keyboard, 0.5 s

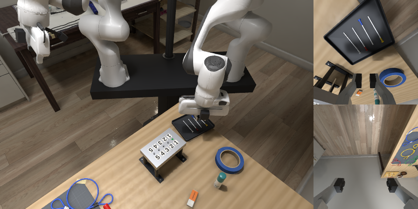R -435 417 622, -30 93 -23, 62 0 -78, 80. L 194 686 544, 0 100 -4, 100 0 -5, 14. Camera 799, 0 74 67, 100 0 0

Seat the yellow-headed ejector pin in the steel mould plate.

L> d31 f37 w30 i17 q25 j3
